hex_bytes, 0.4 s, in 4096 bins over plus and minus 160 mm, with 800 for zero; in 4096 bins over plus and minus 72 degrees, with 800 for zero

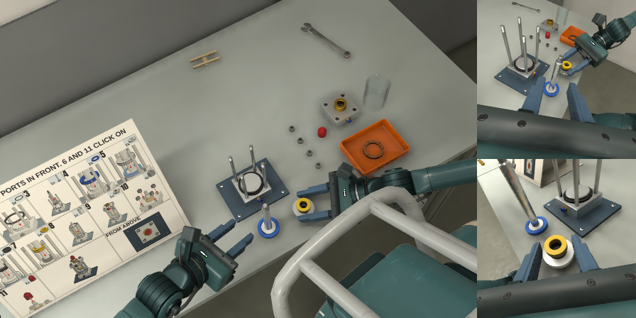R 36 985 404, -89 46 2, 2 0 100, 46. L -97 874 309, 58 47 66, 75 0 -66, 35. Base. Camera 1019, -10 88 47, 99 11 0

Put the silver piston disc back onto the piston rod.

CAA7776B28818017BBAB2800800800800800800ADF800800800
